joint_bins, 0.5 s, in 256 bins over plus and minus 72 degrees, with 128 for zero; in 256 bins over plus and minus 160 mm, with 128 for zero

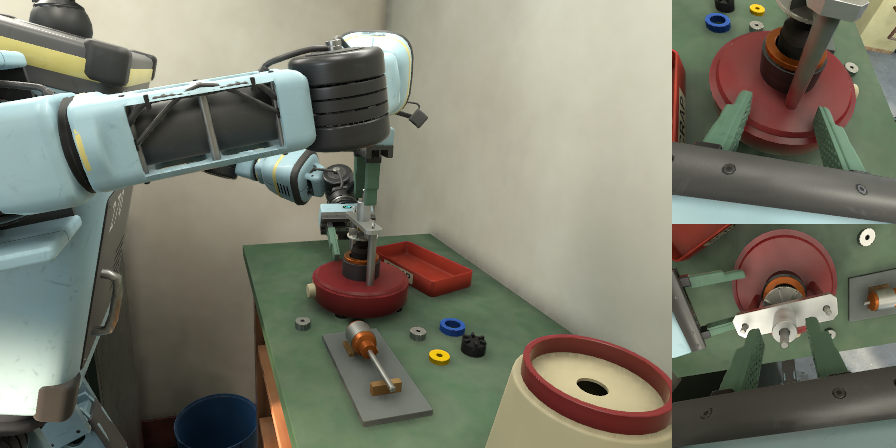R joints 114 3 -88 74 -81 95 -111, 481 37 201, 0 0 -100, 4 -100 0, 41. L joints 74 45 -72 88 -50 57 -77, 488 106 66, -7 -89 -45, -100 8 0, 60. Torso joints 491. Base. Camera 221 -726 399, 25 92 -30, 97 -25 3

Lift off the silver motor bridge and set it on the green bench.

124 129 126 130 125 124 129 96 128 128 128 128 128 128 128 139 128 128 128 128
